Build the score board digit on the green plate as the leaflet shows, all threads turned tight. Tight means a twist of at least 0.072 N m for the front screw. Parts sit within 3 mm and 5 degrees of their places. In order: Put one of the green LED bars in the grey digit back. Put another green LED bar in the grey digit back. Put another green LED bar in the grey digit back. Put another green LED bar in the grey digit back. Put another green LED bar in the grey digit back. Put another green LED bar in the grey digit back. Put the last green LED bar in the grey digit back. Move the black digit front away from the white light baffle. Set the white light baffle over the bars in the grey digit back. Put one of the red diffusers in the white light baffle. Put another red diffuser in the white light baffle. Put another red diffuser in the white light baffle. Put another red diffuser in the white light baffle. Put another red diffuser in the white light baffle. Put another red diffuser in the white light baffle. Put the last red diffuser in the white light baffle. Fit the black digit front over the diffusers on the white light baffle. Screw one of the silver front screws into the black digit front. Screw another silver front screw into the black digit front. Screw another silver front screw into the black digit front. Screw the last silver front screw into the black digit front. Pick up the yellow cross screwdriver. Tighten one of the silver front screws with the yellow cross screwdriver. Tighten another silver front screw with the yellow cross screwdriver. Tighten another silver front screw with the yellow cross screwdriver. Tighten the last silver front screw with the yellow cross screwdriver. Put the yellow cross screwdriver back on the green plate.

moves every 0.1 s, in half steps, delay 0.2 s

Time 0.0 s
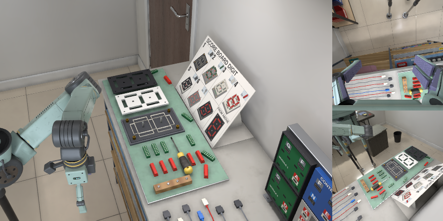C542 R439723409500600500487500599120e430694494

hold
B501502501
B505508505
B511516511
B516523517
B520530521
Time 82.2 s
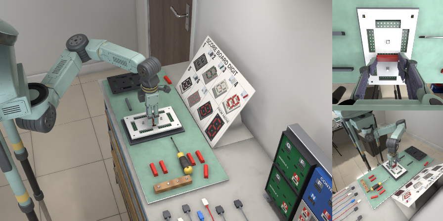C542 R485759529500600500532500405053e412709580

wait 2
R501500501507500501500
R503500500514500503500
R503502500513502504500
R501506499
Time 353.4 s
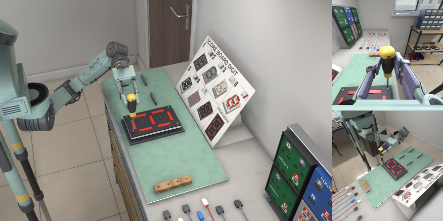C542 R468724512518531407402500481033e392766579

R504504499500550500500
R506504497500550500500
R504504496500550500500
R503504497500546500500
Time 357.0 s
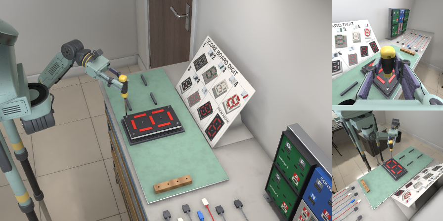C542 R457721536581532450448500415033e350770571

R501506501
R501512501500500503500
R501514501
R500512500
R500510500
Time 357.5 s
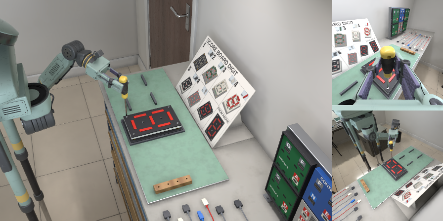C542 R458722536581533450448500415033e350771571

R500508500500502500500
R501506499501520501500
R503506500501538501500
R506506503500548503500
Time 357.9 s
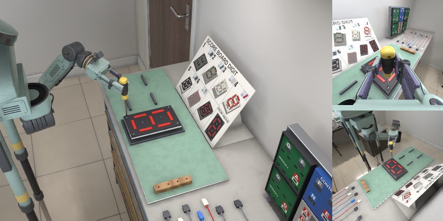C542 R458723536578532447444500417033e351773570

R504506501501548501500
R506506500501548501500
R506506500501548501500
R506504500500548500500
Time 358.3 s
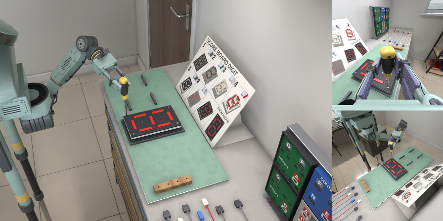C542 R458724537556533424419500441033e364771576

R504504499500550500500
R504504499500550500500
R504504499500548500500
R504504499500548500500
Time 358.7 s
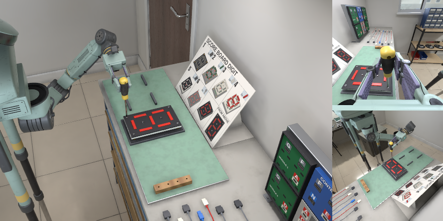C542 R459724537526533409404500473033e379766580

R504504499500548500500e572468508
R506504497501550501500e569458508
R504504499501548501500e556450509
R503504497500532500500
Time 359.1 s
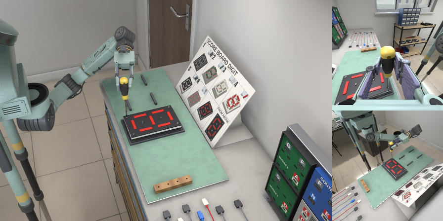C542 R460724537495533406400500506033e393759582

hold
hold
hold
R499502499500494500500
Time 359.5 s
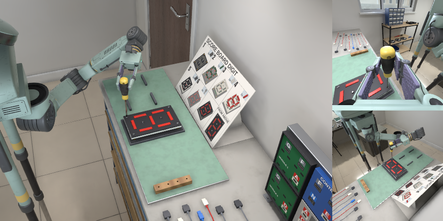C542 R461724537483533407402500519033e397754583

R499500499500484500500e470504504
R499496499
R500490500500494500500
R501478501
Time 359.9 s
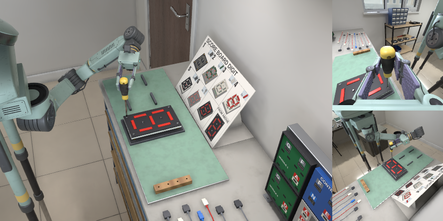C542 R460723537489533406401500512033e394755583

R504472501500494500500
R520478506500480500500
R538490513500464500500
R553498520499450501500
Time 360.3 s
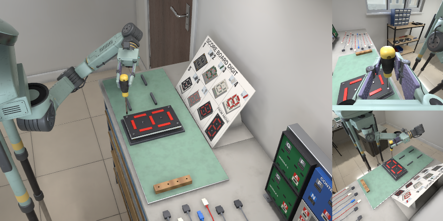C542 R462719537495533406400500505033e393752584

R562500523500440500500
R565500523500438500500e442508501
R566498522499436499500e442502501
R566500522499436499500e446500499
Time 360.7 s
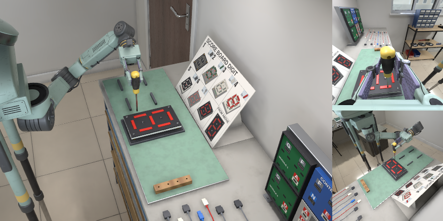C542 R474719542532533411406500466033e384753585

R566500522500436500500e452494499
R568500521500436500500
R568500521500436500500
R566500519500436500500
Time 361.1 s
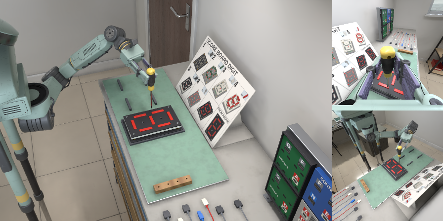C542 R488719546567533434430499429033e374752585

R561500519501440499500
R544500513500456497500
R527500507499474499500
R513504504500486500500
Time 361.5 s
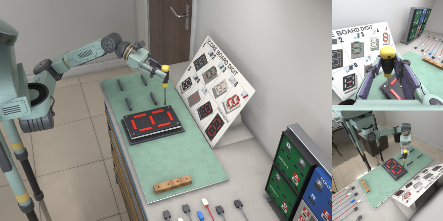C542 R501719550588533465463500407033e368741586

R504506501
R500508500
R500506500
hold
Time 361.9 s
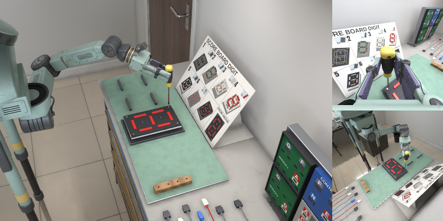C542 R502720550590533470469500405033e368738586

R500502500
hold
hold
hold
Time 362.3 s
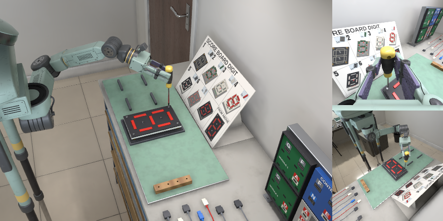C542 R502721550590533470469500405033e367739586

R501504501
R503510503
R503514503
R500512503501500501500
R499510501
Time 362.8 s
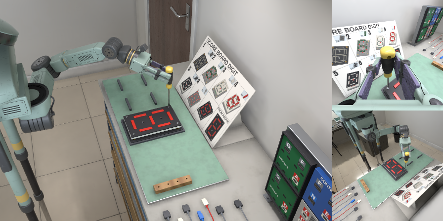C542 R503722551590533470469500405033e367740586

R500508500500504500500
R501508501500520500500
R503506503501536501500
R504506504501546501500
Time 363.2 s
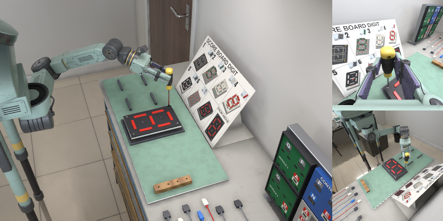C542 R503723551588533466464500407033e369742586

R504506501501548499500
R504506501501550499500
R504504501501548499500
R504504501501550499500
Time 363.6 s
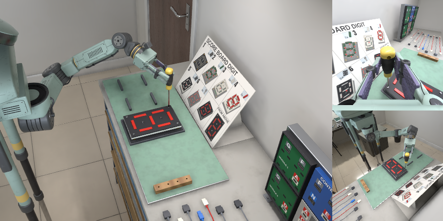C542 R503724552571533439435500424033e382749586

R504504501501548499500
R506504500501550499500
R506504500500548500500
R506504500500548500500
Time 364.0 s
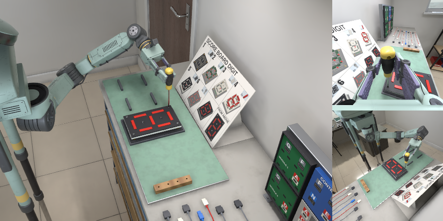C542 R504724552546534418413500451033e399746585

R504504499501550499500
R504504499501550499500
R504504499500548500500
R503502497499532499500
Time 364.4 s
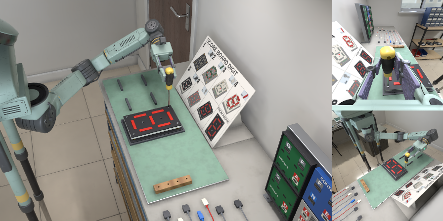C542 R505724553516534407401500483033e417738580

hold
hold
hold
R499502499500492500500
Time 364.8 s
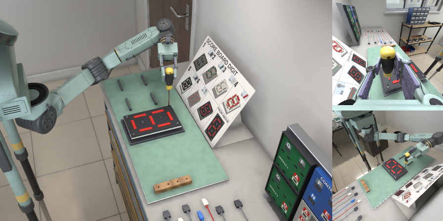C542 R505724553504533406400500496033e425735577

R499500499500484500500
R499496499
R500488500500494500500
R501476499
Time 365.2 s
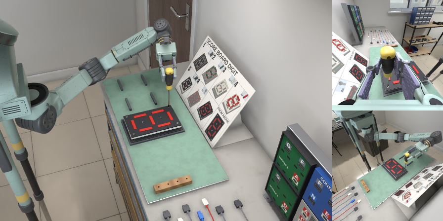C542 R505724552510534406401500489033e421737579

R500470494499494499500
R504480479500478500500
R509492463500460500500
R511498448500446500500
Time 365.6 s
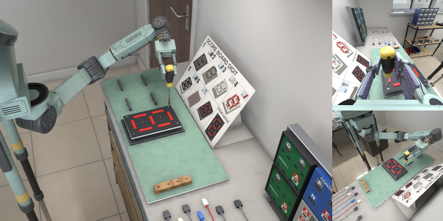C542 R505719550517534408402500482033e418736580

R512500441499438499500
R513500437499434499500e399524520
R513498437497434500500e401494519
R512498438499436499500e411456517
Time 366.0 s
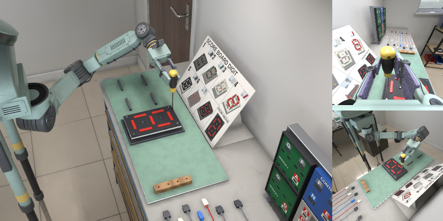C542 R508719539554534423418501443033e398744585

R512500441499442499500e429420513
R508500453499456499500e450412509
R503502469500472500500e472428502
R502506487500486500500
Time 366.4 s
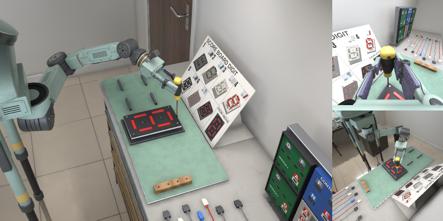C542 R511719527580533450447501415033e383731588

R501506496
R500506500
R500504500
R500504500
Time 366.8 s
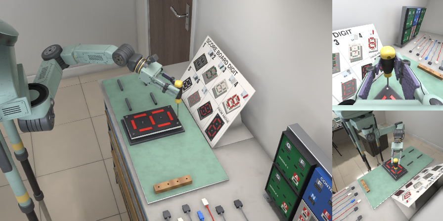C542 R511720525583533455452500412033e382726588

hold
hold
hold
R501506501
R503512503500500503500
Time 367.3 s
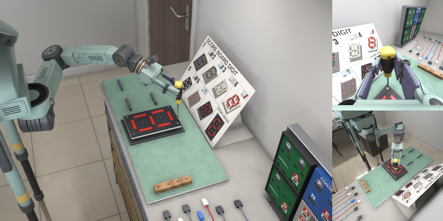C542 R511720525583533455452501412033e381727588

R503514503
R501512501
R500510500
R500508500500502500500
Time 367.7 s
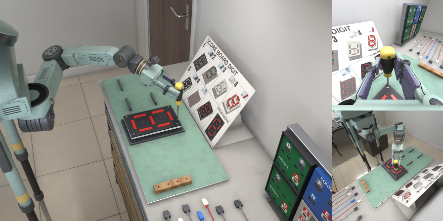C542 R512723525582534455452500412033e382728588

R501506501501518501500
R504506504501536501500
R504506504500548500500
R504506501500550500500
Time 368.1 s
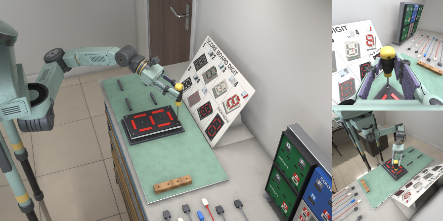C542 R512723526576535445442500419033e386735588

R506506500500548500500
R504506499500548500500
R503506500499548499500
R504506499499550499500
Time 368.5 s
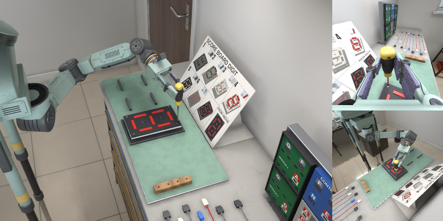C542 R512723527553535423417500444033e401744585

R504506499500548500500
R506506497500548500500
R504504499500548500500
R506504497501548499500
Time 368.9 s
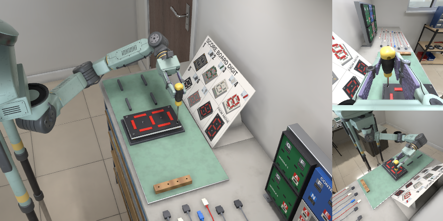C542 R513724527523534409403500476033e418742579

R504504499501550499500
R504504499500546500500
R503504497500530500500
hold
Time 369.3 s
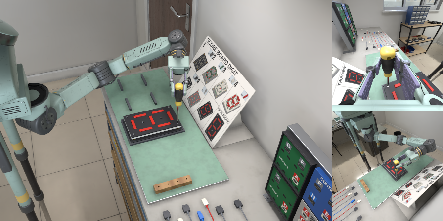C542 R514724527491535407400500510033e436734570

hold
hold
R500502500500492500500
R499500499500482500500
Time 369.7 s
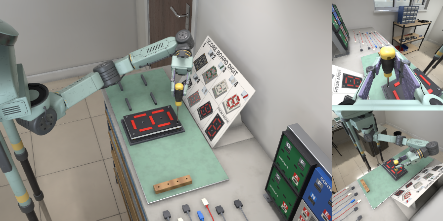C542 R514724527487535407401500514033e439733568

R499496501
R500490500500494500500
R500478500500498500500
R499470499500494500500
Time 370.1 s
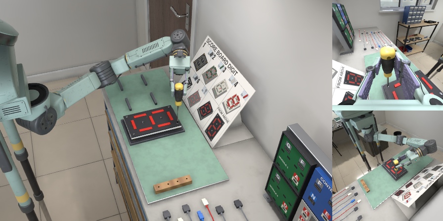C542 R514723527494535406400500506033e434735571

R497478500500478500500
R496490499500460500500e426524544
R494498500497446500500e396534554
R493500501499438499500
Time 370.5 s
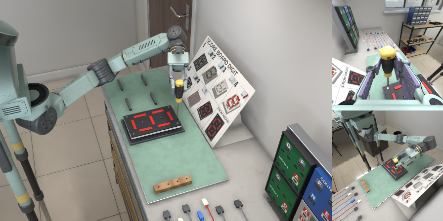C542 R514719526509536407400500491033e427736576

R494500500499436499500
R494500500500436500500
R494500497499434501500
R494500497500434500500
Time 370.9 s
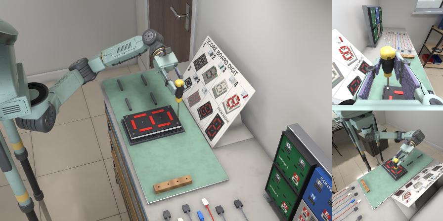C542 R513719526549535420414500448033e404740584

R494498497499436499500
R494498497500438500500
R494500497500446500500
R494502494500454500500e448358478
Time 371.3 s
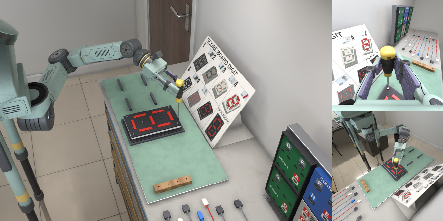C542 R512718525579535450447500415033e383724588

R494504494500462500500e483424483
R497504494500456500500e518484496
R499498496500446500500
R500494497499450499500
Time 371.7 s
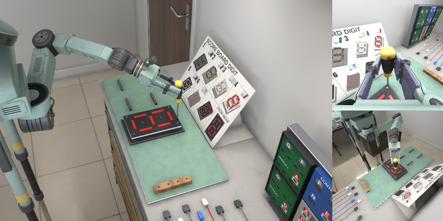C542 R511719524591536477476501403033e379706585

R499496499499464499500
R500502500499480499500
R500506500
R500508500
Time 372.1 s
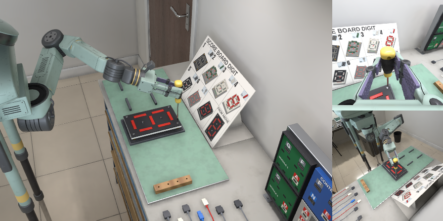C542 R511719524594535502502500400033e388706585

hold
R500504500
hold
R500502500
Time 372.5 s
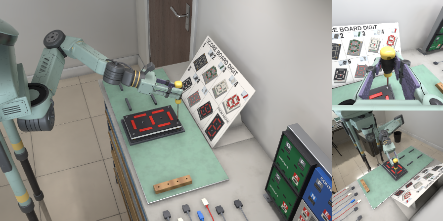C542 R511720524594535503503500400033e389707585

hold
hold
R501504504
R503510506500500503500
R503514503
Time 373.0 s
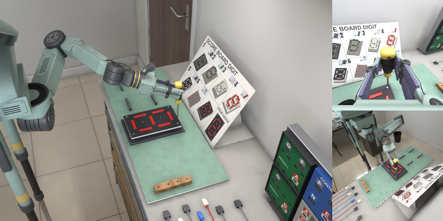C542 R511721524594535503503500400033e389707585

R500512500
R500510500
R500508500500502500500
R501506501500516500500e473504504
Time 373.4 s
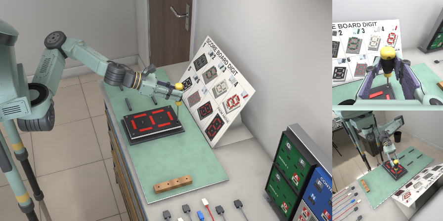C542 R511723524593536503503500400033e389709585

R500506503500532500500
R500506503500538500500
R500506503501540501500
R501506501501538501500
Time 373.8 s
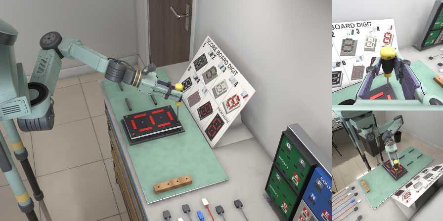C542 R511723525593535486485500401033e381709586

R501506504501534501500e479478493
R503504506501534501500e503550511
R504504504501538501500
R501504501501532499500
